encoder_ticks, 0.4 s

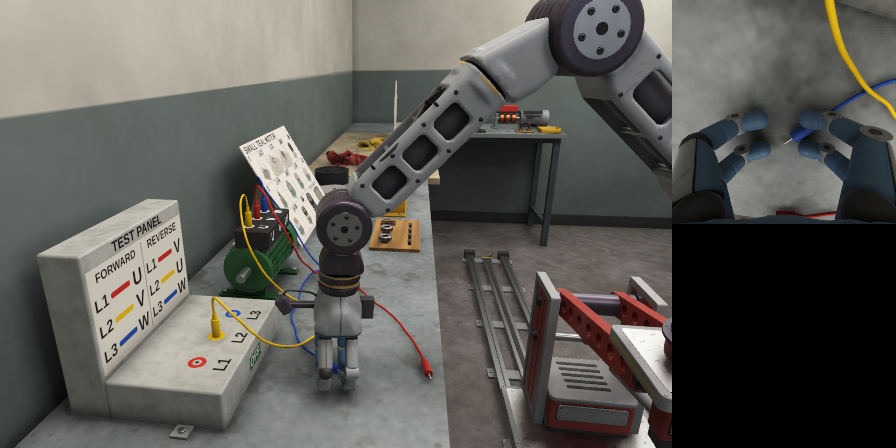R joints 78 41 94 0 41 87, 438 -606 3, 2 -7 -100, -97 -26 0, 30, tips 19 -23 131, 18 23 130, -18 23 131, -18 -23 131. Torso joints 318. Base. Camera 1052 -494 458, -93 -16 -32, -16 99 -1
2936,2515,3118,2051,2514,3036,30,19,-23,131,18,23,130,-18,23,131,-18,-23,131,318,0,0,2048

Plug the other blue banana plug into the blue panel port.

2953,2493,3089,2054,2570,3237,30,19,-23,131,18,23,130,-18,23,130,-18,-23,131,318,0,0,2048
